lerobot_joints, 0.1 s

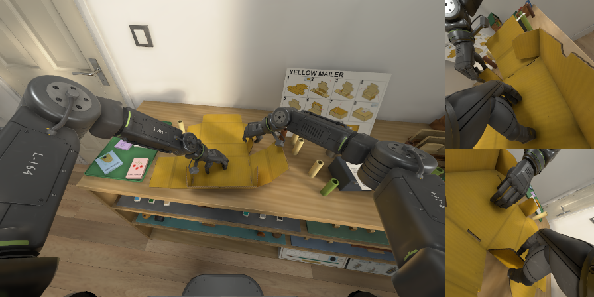R joints 72 33 -86 69 100 -43 -63, 633 -123 58, 30 -5 -95, 15 99 0, 17, tips 13 19 104, 13 60 105, 6 37 62, -8 34 56, -18 33 50. L joints 100 17 -143 89 -22 7 120, 513 25 15, 1 0 -100, -33 94 -1, 56, tips 13 -5 105, 18 -73 105, 3 -74 105, -10 -74 102, -23 -74 92. Torso joints 764. Base. Head 0 49. Camera 129 -1 582, 66 0 -75, 0 -100 0
{"right_j1.pos": 71.7, "right_j2.pos": 33.4, "right_j3.pos": -85.6, "right_j4.pos": 68.8, "right_j5.pos": 99.7, "right_j6.pos": -43.5, "right_j7.pos": -62.9, "right_grip.pos": 21, "right_thumb_x.pos": 12.6, "right_thumb_y.pos": 18.7, "right_thumb_z.pos": 104.2, "right_index_x.pos": 12.8, "right_index_y.pos": 59.8, "right_index_z.pos": 105.3, "right_middle_x.pos": 5.6, "right_middle_y.pos": 37.1, "right_middle_z.pos": 62.1, "right_ring_x.pos": -8.1, "right_ring_y.pos": 33.6, "right_ring_z.pos": 55.6, "right_little_x.pos": -17.8, "right_little_y.pos": 32.9, "right_little_z.pos": 50.0, "left_j1.pos": 100.1, "left_j2.pos": 16.6, "left_j3.pos": -142.6, "left_j4.pos": 89.1, "left_j5.pos": -21.7, "left_j6.pos": 7.3, "left_j7.pos": 119.6, "left_grip.pos": 69, "left_thumb_x.pos": 12.7, "left_thumb_y.pos": -5.4, "left_thumb_z.pos": 104.6, "left_index_x.pos": 17.5, "left_index_y.pos": -73.4, "left_index_z.pos": 105.2, "left_middle_x.pos": 3.4, "left_middle_y.pos": -74.0, "left_middle_z.pos": 105.2, "left_ring_x.pos": -10.5, "left_ring_y.pos": -73.8, "left_ring_z.pos": 102.1, "left_little_x.pos": -23.2, "left_little_y.pos": -74.5, "left_little_z.pos": 91.9, "t1.pos": 764.5, "forward.pos": 0.0, "left.pos": 0.0, "turn_left.pos": 0.0, "pan.pos": -0.1, "tilt.pos": 48.7}

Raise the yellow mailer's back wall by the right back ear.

{"right_j1.pos": 71.7, "right_j2.pos": 33.2, "right_j3.pos": -85.5, "right_j4.pos": 68.3, "right_j5.pos": 99.9, "right_j6.pos": -43.7, "right_j7.pos": -63.2, "right_grip.pos": 10, "right_thumb_x.pos": 12.7, "right_thumb_y.pos": 24.9, "right_thumb_z.pos": 104.0, "right_index_x.pos": 12.7, "right_index_y.pos": 54.8, "right_index_z.pos": 105.3, "right_middle_x.pos": 5.6, "right_middle_y.pos": 37.1, "right_middle_z.pos": 62.2, "right_ring_x.pos": -8.1, "right_ring_y.pos": 34.4, "right_ring_z.pos": 55.1, "right_little_x.pos": -17.3, "right_little_y.pos": 32.9, "right_little_z.pos": 50.5, "left_j1.pos": 98.5, "left_j2.pos": 16.7, "left_j3.pos": -142.3, "left_j4.pos": 88.1, "left_j5.pos": -21.9, "left_j6.pos": 7.4, "left_j7.pos": 119.2, "left_grip.pos": 73, "left_thumb_x.pos": 18.2, "left_thumb_y.pos": -4.4, "left_thumb_z.pos": 104.5, "left_index_x.pos": 17.7, "left_index_y.pos": -72.8, "left_index_z.pos": 105.3, "left_middle_x.pos": 1.6, "left_middle_y.pos": -78.2, "left_middle_z.pos": 107.1, "left_ring_x.pos": -10.5, "left_ring_y.pos": -74.1, "left_ring_z.pos": 102.3, "left_little_x.pos": -23.1, "left_little_y.pos": -74.9, "left_little_z.pos": 92.1, "t1.pos": 763.6, "forward.pos": -0.1, "left.pos": 0.0, "turn_left.pos": 0.0, "pan.pos": -0.2, "tilt.pos": 48.6}
